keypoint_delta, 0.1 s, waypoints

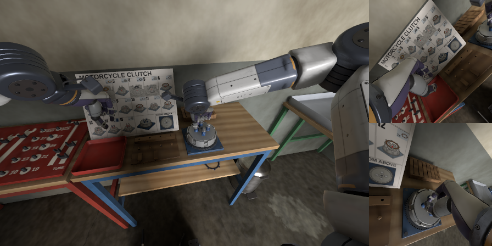R 53 370 417, 0 100 1, 35 -1 94, 3, tips 15 34 125, 16 58 126, 7 45 63, -10 43 56, -22 42 51. L -252 274 325, 0 100 0, -9 0 -100, 11, tips 15 -28 124, 15 -66 126, 7 -43 74, -10 -40 66, -22 -39 59. Base. Camera 1307, 0 65 76, 100 0 0

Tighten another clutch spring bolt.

R500500500496501491503501509t500494499i499508499m500501504r500499502l501500501 L500500501499501495500501504t500501500i500500500m500500499r500500499l501500500 B500500500
